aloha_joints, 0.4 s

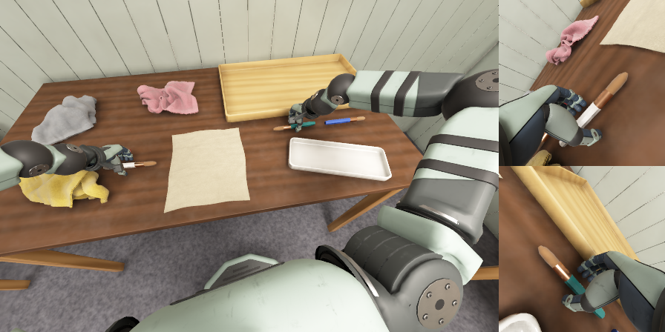R joints 130 53 34 101 39 10 -41, 560 -343 18, 1 0 -100, 100 -10 1, 45, tips 13 11 104, 18 69 106, 3 68 105, -10 69 102. L joints 132 41 26 104 23 5 -44, 559 264 13, 1 0 -100, -98 20 -1, 46, tips 13 -10 105, 18 -69 106, 3 -69 105, -10 -69 102. Torso joints 603. Base. Head -18 57. Camera 121 -22 523, 52 -16 -84, -30 -95 0
[2.306, 0.719, 0.445, 1.823, 0.409, 0.083, -0.773, 0.57, 0.013, -0.010, 0.105, 0.018, -0.069, 0.106, 0.003, -0.069, 0.105, -0.010, -0.069, 0.102, 2.269, 0.919, 0.598, 1.765, 0.680, 0.173, -0.721, 0.56, 0.013, 0.011, 0.104, 0.018, 0.069, 0.106, 0.003, 0.068, 0.105, -0.010, 0.069, 0.102, 0.603, 0.000, 0.000, 0.000, -0.308, 0.994]

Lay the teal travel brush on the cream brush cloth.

[2.304, 0.717, 0.444, 1.821, 0.407, 0.083, -0.773, 0.57, 0.012, -0.010, 0.105, 0.018, -0.069, 0.106, 0.004, -0.068, 0.105, -0.010, -0.069, 0.102, 2.265, 0.918, 0.595, 1.763, 0.675, 0.174, -0.721, 0.56, 0.013, 0.010, 0.104, 0.018, 0.069, 0.106, 0.003, 0.068, 0.105, -0.010, 0.069, 0.102, 0.603, 0.000, 0.000, 0.000, -0.308, 0.994]
